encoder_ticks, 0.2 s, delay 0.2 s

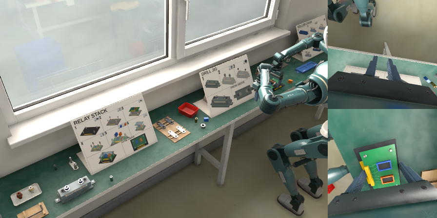R joints 99 20 -110 97 -84 72 -17, 443 -46 25, 1 0 -100, 100 2 1, 93. L joints 123 84 -111 134 101 -96 46, 301 320 131, -1 0 -100, 6 100 0, 28. Torso joints 267. Base. Camera -556 1715 1229, 63 -48 -61, -61 -79 0
3175,2276,795,3152,1096,2866,1859,93,3449,3004,782,3576,3192,951,2576,28,267,0,0,2048

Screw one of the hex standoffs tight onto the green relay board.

3215,2315,831,3173,1132,2915,1737,53,3449,3003,782,3576,3192,951,2577,28,267,0,0,2048
